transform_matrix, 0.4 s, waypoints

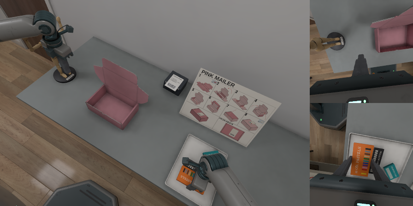R 487 -445 75, 0 0 -100, 100 2 0, 71. L 595 333 222, 0 0 -100, -3 -100 0, 0. Base. Camera 239 -290 918, 51 19 -84, 48 -87 10
right matrix: -0.021 1.000 -0.005 0.487 1.000 0.021 0.004 -0.445 0.004 -0.005 -1.000 0.075; gripper: 0.071
left matrix: 1.000 -0.030 0.003 0.595 -0.030 -1.000 0.002 0.333 0.003 -0.002 -1.000 0.222; gripper: 0.000
base: 0.000 0.000 0.000

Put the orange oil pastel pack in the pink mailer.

right matrix: -0.002 1.000 -0.008 0.520 1.000 0.002 -0.003 -0.309 -0.003 -0.008 -1.000 0.127; gripper: 0.061
left matrix: 1.000 -0.030 0.002 0.595 -0.030 -1.000 0.001 0.333 0.002 -0.001 -1.000 0.222
